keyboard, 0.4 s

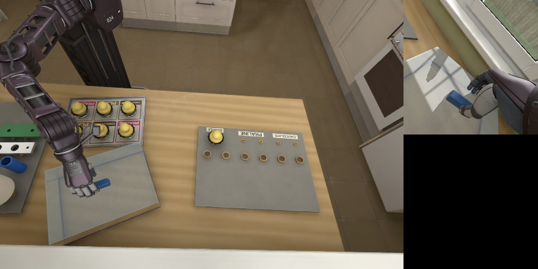R -279 629 171, 0 100 0, 34 0 -94, 35, tips 13 15 104, 18 63 105, 3 64 105, -10 64 102, -23 66 92. Base. Camera 770, 6 87 48, 100 -7 0

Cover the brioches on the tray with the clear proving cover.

> f34 q1
